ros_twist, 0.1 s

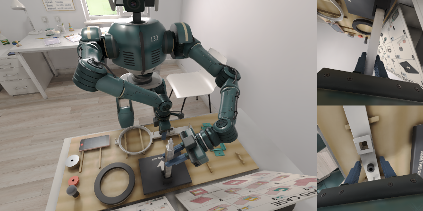R 354 49 32, 0 0 -100, 100 0 0, 50. L 578 6 187, 0 -87 -49, 100 0 0, 22. Base. Camera 815 -89 659, -72 18 -67, 23 97 1

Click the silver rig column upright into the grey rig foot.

right_twist: {linear: {x: -0.006, y: 0.004, z: 0.001}, angular: {x: 0.00, y: 0.00, z: 0.00}}
right_gripper: {position: 0.010}
left_twist: {linear: {x: -0.001, y: -0.001, z: -0.008}, angular: {x: 0.00, y: 0.00, z: 0.00}}
left_gripper: {position: 0.062}
cmd_vel: {linear: {x: 0.000, y: 0.000}, angular: {z: 0.00}}
